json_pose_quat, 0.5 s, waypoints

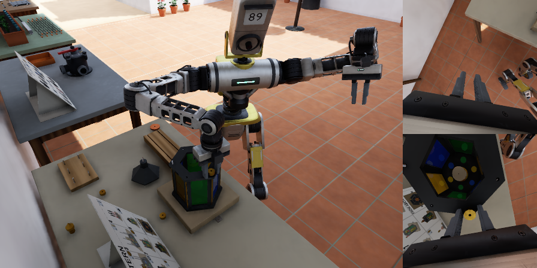R 447 -198 218, -1 0 -100, -36 93 0, 34. L 347 340 388, 39 0 -92, -65 -71 -27, 20. Base. Camera 1064 -307 873, -78 10 -62, 14 99 -1
{"right": {"position": [0.447, -0.198, 0.218], "rotation": [0.004, 0.184, -0.983, -0.002], "gripper": 0.034}, "left": {"position": [0.347, 0.340, 0.388], "rotation": [0.075, -0.905, 0.376, -0.184], "gripper": 0.020}, "base": [0.000, 0.000, 0.000]}

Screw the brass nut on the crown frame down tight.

{"right": {"position": [0.447, -0.198, 0.219], "rotation": [0.004, 0.180, -0.984, -0.002], "gripper": 0.000}}
